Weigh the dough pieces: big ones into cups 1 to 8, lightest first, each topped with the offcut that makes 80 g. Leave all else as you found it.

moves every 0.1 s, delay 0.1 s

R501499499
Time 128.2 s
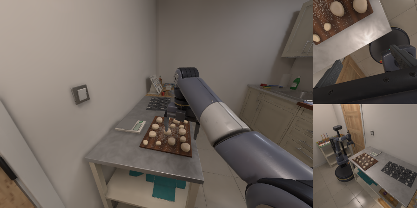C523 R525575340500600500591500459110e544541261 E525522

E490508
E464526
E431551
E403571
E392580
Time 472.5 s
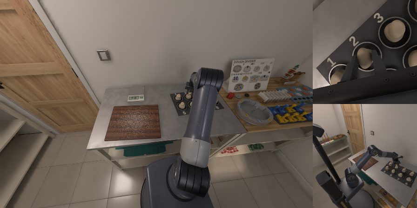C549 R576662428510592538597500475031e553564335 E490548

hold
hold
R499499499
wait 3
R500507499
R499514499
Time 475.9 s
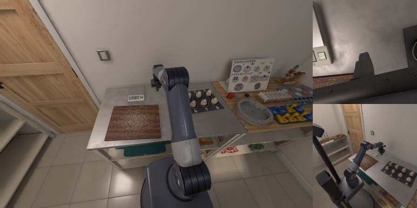C549 R499654424497598520597498525000e520563335 E490548

R446502497495489500500
R447506497497492500500
R450510497498495500500
R460517498
R473522499500499501500
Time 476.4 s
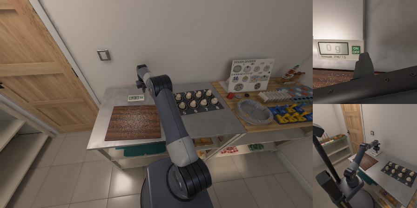C549 R470658422495599512592499540000e505575339 E490548

R487521499
R497515499
R501508500
hold
R501499499
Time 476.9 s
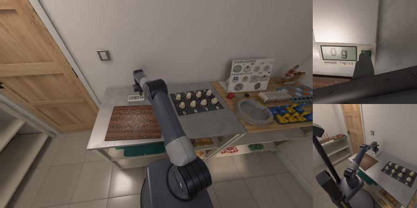C549 R464667422494599513591500540000e501582341 E490548

hold
R501500499
R501504499
R501508499
R500509499
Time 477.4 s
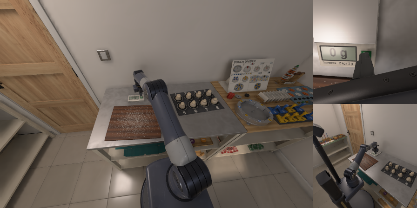C549 R464668422494599512591500540000e501583341 E490548

R500507499
R501504499
R501503499
R501502499
R501502499
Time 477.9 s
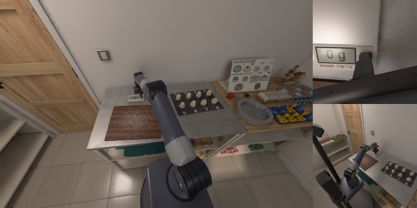C549 R464672422494599513591500540000e500584342 E490548

hold
R501501500
hold
R501498499
R501488499
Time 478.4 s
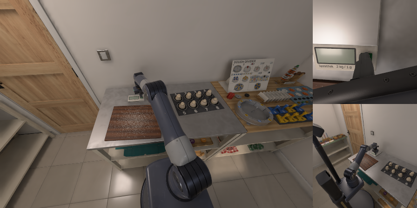C549 R464672422494599513591500540000e500585342 E490548

R501478499
R501482499
hold
hold
hold
hold
